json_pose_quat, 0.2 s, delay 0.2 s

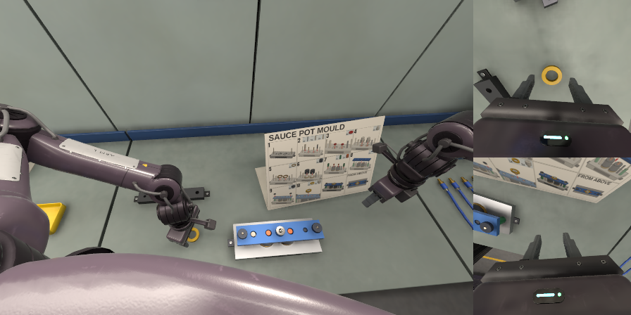R 451 -330 1033, 0 0 -100, 65 -76 0, 44. L 272 205 903, 0 0 -100, -100 10 0, 70. Base. Camera 127 15 1583, 57 13 -81, 21 -98 0
{"right": {"position": [0.451, -0.330, 1.033], "rotation": [0.002, -0.939, -0.344, 0.001], "gripper": 0.044}, "left": {"position": [0.272, 0.205, 0.903], "rotation": [0.000, -0.672, 0.741, 0.000], "gripper": 0.070}, "base": [0.000, 0.000, 0.000]}

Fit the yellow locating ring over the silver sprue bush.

{"right": {"position": [0.452, -0.330, 1.033]}, "left": {"position": [0.272, 0.206, 0.878], "rotation": [0.000, -0.672, 0.741, 0.001]}}
